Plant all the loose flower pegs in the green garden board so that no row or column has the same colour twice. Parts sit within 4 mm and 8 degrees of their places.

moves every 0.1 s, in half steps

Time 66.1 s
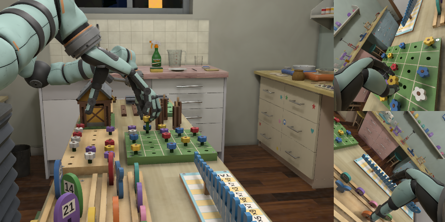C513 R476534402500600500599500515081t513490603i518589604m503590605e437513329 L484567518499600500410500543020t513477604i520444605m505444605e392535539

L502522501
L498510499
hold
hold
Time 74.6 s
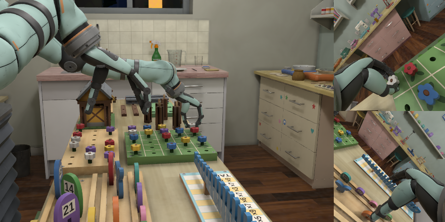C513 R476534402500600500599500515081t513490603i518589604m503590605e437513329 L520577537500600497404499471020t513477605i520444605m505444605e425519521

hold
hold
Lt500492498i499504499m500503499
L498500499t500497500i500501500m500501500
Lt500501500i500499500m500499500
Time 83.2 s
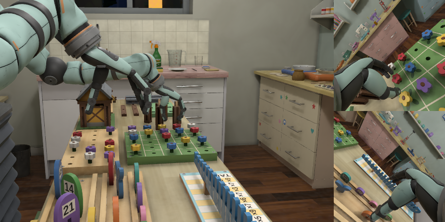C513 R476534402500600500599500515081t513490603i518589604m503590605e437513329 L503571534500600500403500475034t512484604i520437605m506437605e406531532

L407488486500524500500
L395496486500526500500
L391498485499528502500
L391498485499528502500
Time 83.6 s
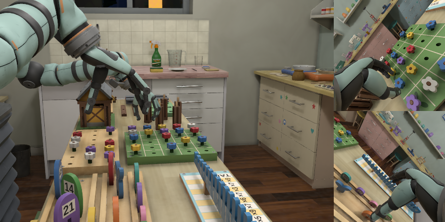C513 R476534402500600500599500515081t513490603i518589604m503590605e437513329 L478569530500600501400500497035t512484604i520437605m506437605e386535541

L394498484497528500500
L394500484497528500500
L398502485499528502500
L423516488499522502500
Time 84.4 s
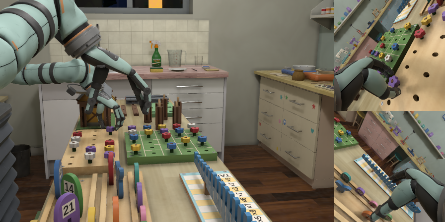C513 R476534402500600500599500515081t513490603i518589604m503590605e437513329 L452576526500600500402500521035t512484604i520437605m506437605e358532547

L498502499500502500500
hold
hold
L500498500t500497500i500503500m500502500
L500500500t500491500i500509500m500508500
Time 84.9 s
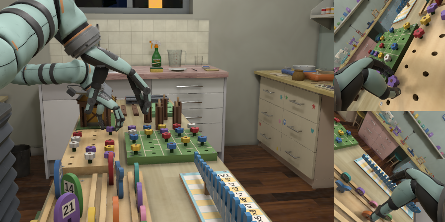C513 R476534402500600500599500515081t513490603i518589604m503590605e437513329 L452577527500600500403500522034t512484604i520437605m506437605e358532547

Lt500488500i500512500m500511500
Lt500496500i500504500m500504500
Lt501496499i499501499
L497494500t501491497i499502498m499501498
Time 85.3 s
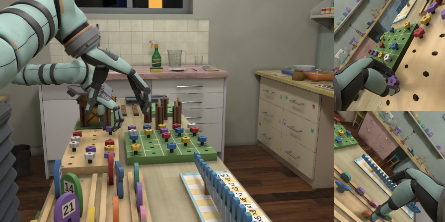C513 R476534402500600500599500515081t513490603i518589604m503590605e437513329 L452577527500600500403500522022t512478605i520444606m506443605e358533547

L498486499t501489497i499504498m499503498
L498474499t501491498
L500456500500498500500i499506499m500505499
L507440497500496500500
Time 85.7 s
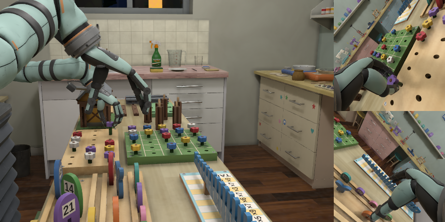C513 R476534402500600500599500515081t513490603i518589604m503590605e437513329 L452573527500600500402500522020t513476604i520443605m505443604e358530549

L535442488500492500500
L566452478500486500500e579510494
L587472473500482500500e598522475
L598488471500480500500
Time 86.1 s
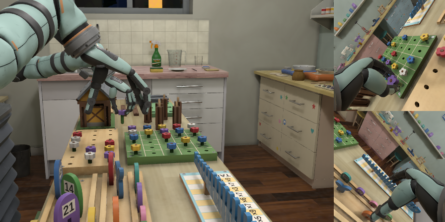C513 R476534402500600500599500515081t513490603i518589604m503590605e437513329 L465562523500600500401500512020t513477604i520444605m505444605e373531548

L602494469501480498500t500491498
L601496468501480498500
L601496468501478498500
L599498469501478498500
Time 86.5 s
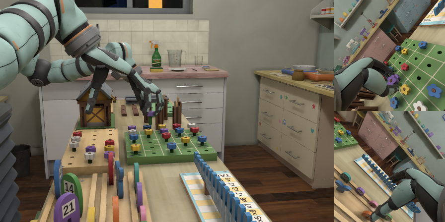C513 R476534402500600500599500515081t513490603i518589604m503590605e437513329 L488562516499600500400499496020t512477604i520444605m505444605e396533538

L598500471500480497500
L593506472500482497500
L569522478501486498500
L542536485501490498500
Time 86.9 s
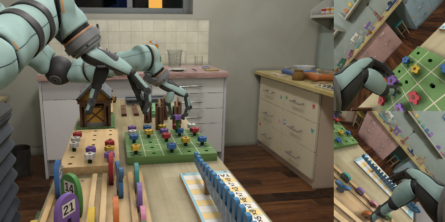C513 R476534402500600500599500515081t513490603i518589604m503590605e437513329 L507563511499600499401499483020t512477604i520444605m505444605e414529526

L519534494
L503526500501498498500
L497512500
hold
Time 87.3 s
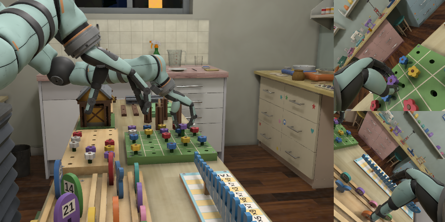C513 R476534402500600500599500515081t513490603i518589604m503590605e437513329 L511570510499600500402500480020t512477604i520444605m505444605e416530522

hold
L497504500
L496512502500502500500
L496518502500504500500
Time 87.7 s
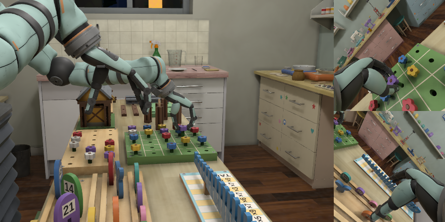C513 R476534402500600500599500515081t513490603i518589604m503590605e437513329 L511572510500600500402500480020t512477604i520444605m505444605e415530522

L497520500500504500500
L497520500t500490497
L497518500500502500500
hold
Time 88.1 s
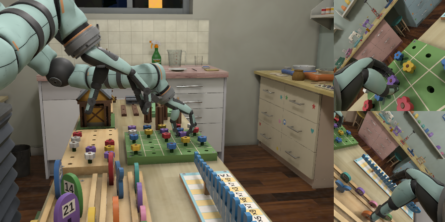C513 R476534402500600500599500515081t513490603i518589604m503590605e437513329 L511577510499600500402499483020t512476604i520444605m505444605e415531522

hold
L497500500
hold
Lt500493498i500503499m500503499
Lt500498500i500501500m500501500
L498502499t500501500i500499500m500499500
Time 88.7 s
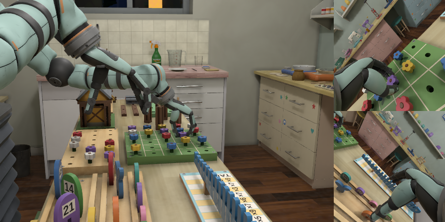C513 R476534402500600500599500515081t513490603i518589604m503590605e437513329 L511577510500600500401500483020t512476604i520444605m505443605e415531522

Lt500501500i500499500m500499500
Lt500502500i500498500m500498500
L497496500t500502500i500497500m500497500
L497492500t500506500i500495500m500495500
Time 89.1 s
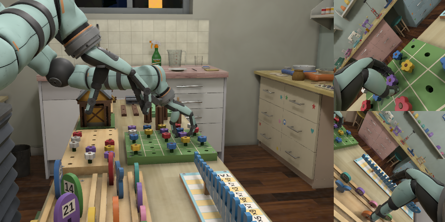C513 R476534402500600500599500515081t513490603i518589604m503590605e437513329 L511578510499600500401499483024t512479604i520442605m505442605e415531522

L497484500
L496476499t501505500i500497500
L489464495
L478458487500496500500i500499500
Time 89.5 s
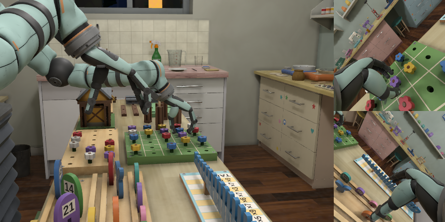C513 R476534402500600500599500515081t513490603i518589604m503590605e437513329 L510573509500600500401500483034t512484604i520437605m505437605e414531523

L453470470500492500500
L429486455500492500500
L417494447500490500500
L414498445500488500500
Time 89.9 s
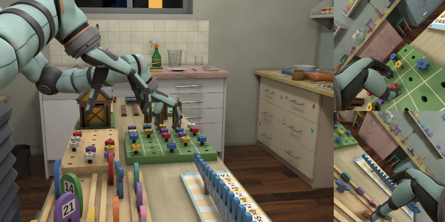C513 R476534402500600500599500515081t513490603i518589604m503590605e437513329 L496569501500600500403500476035t512485604i520437605m505437605e405539522

L414498445500488500500
L414498445499490502500
L412500444499490502500e446536465
L412500444500488500500e446534462
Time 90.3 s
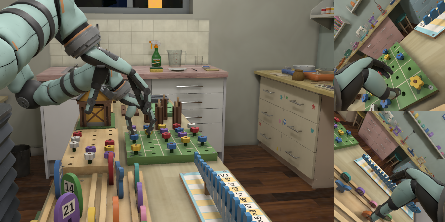C513 R476534402500600500599500515081t513490603i518589604m503590605e437513329 L477569488500600500405500468035t513485604i520437605m505437605e392548515

L416500446500488500500
L422504451499490502500
L441518462500494503500
L463532476500496503500
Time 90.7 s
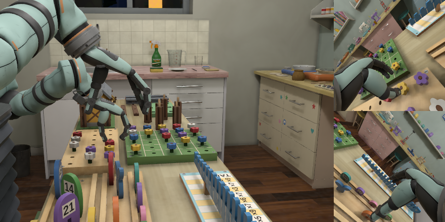C513 R476534402500600500599500515081t513490603i518589604m503590605e437513329 L461571478501600500408501461035t513485604i520437605m505437605e380554507

L482530490
L494520498
L497510500500500500500
hold
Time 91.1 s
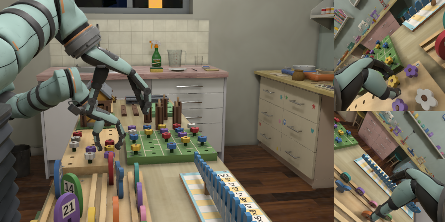C513 R476534402500600500599500515081t513490603i518589604m503590605e437513329 L459576477500600500408500460035t513485604i520437605m505437605e378554507

hold
hold
L500498500t500495500i500505500m500505500
L500500500t500489500i500511500m500511500
Lt500489500i500512500m500511500e504496508
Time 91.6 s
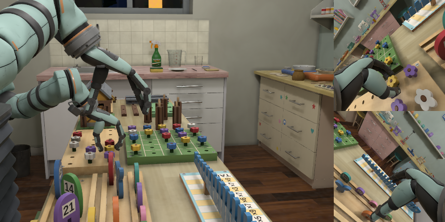C513 R476534402500600500599500515081t513490603i518589604m503590605e437513329 L459577477500600500408500460027t513481604i520441605m505441605e378554507

Lt500499500i500501500m501500500
Lt501496499i499499500m500500499
L497494500t501491497i499501499m500502498
L497486500t501490497i499503498m500504498
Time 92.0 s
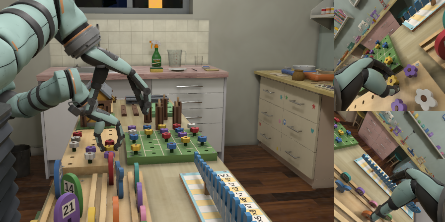C513 R476534402500600500599500515081t513490603i518589604m503590605e437513329 L459577477500600500408500460022t513478604i520443606m505443605e378554508

L499476502t500491498i500506498m500506498
L499458502t500493499i500505499e513500492
L505440503t500495499i500504500m500505499e530496499
L532442517500502500500e549488507
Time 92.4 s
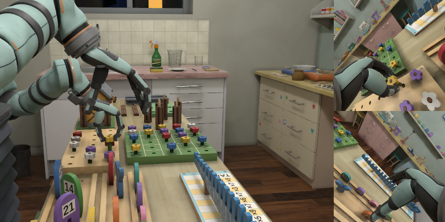C513 R476534402500600500599500515081t513490603i518589604m503590605e437513329 L460568477500600500408500460021t513478604i520445605m506444605e381554506

L561452535500506500500i499502499e561482511
L580472546500506500500e562476516
L588490549500506500500e563468532
L591496551501508498500t501491498i500503499
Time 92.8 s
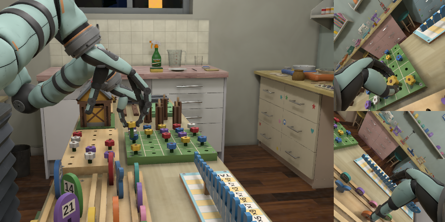C513 R476534402500600500599500515081t513490603i518589604m503590605e437513329 L474562485499600500407499464021t513478604i520445605m506444605e395548510

L592496554500508497500t501490498
L592496554500508497500i500504499m499505498
L591496551500508497500
L591496551500506497500
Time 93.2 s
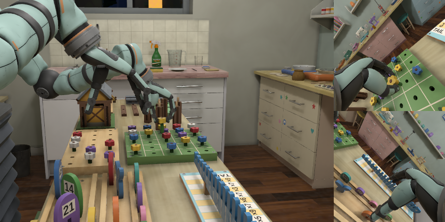C513 R476534402500600500599500515081t513490603i518589604m503590605e437513329 L498562497499600500404499470020t513477604i520445605m505444605e409538518

L592498554501506498500
L590500553501508498500
L585504549500508497500
L562522536
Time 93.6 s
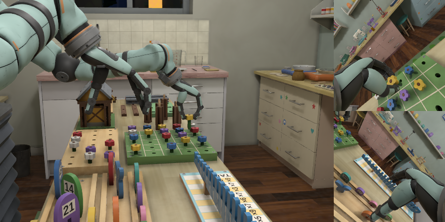C513 R476534402500600500599500515081t513490603i518589604m503590605e437513329 L518563508499600499403499476020t513477604i520445605m505444605e423525518

L537536524502502497500
L515534513502502497500
L502524504
L497512500t500492498i499503500
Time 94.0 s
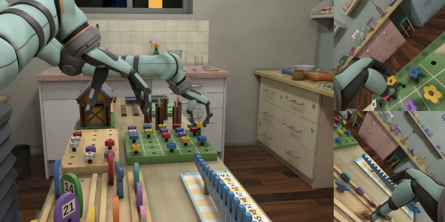C513 R476534402500600500599500515081t513490603i518589604m503590605e437513329 L523570512500600500403500477020t513477604i520445605m505444605e427521515

Lt500494499i499502500m500504499
hold
hold
L497502500500500503500
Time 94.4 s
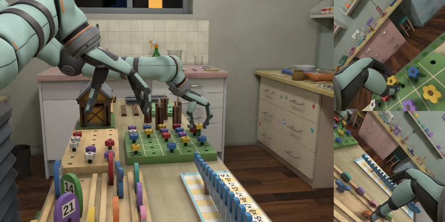C513 R476534402500600500599500515081t513490603i518589604m503590605e437513329 L523571512500600500403500477021t513478604i520444605m505444605e427521515

L497508500501502506500
L496514499
L496518499
L497520500
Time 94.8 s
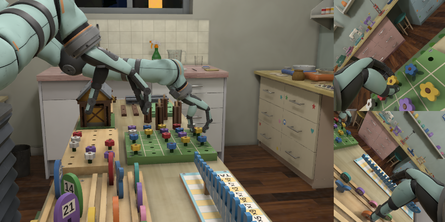C513 R476534402500600500599500515081t513490603i518589604m503590605e437513329 L523574511498600500403498478021t513478604i520444605m505444605e428521513

L497516500500502500500
L497508500
Lt499493498
hold
